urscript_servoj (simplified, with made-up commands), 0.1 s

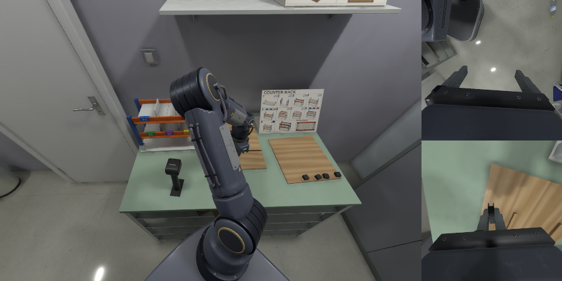R joints -8 40 -79 112 43 47 25, 283 -485 98, 0 0 -100, 92 -40 0, 12. L joints 43 -29 -22 123 -21 67 -39, 90 441 253, 0 0 -100, -34 94 0, 110. Torso joints 415. Base. Head -45 48. Camera 26 -56 744, 47 -47 -75, -71 -71 0
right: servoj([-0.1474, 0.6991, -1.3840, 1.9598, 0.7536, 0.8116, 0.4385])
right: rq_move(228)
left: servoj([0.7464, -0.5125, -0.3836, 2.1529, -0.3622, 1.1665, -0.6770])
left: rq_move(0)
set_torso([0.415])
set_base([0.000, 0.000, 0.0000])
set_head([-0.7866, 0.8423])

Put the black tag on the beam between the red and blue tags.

right: servoj([-0.3229, 0.7419, -1.4884, 1.8948, 0.7184, 0.9361, 0.6377])
right: rq_move(255)
left: servoj([0.7462, -0.5129, -0.3835, 2.1510, -0.3613, 1.1696, -0.6776])
set_base([0.000, 0.000, -0.0003])
set_head([-0.7844, 0.8423])
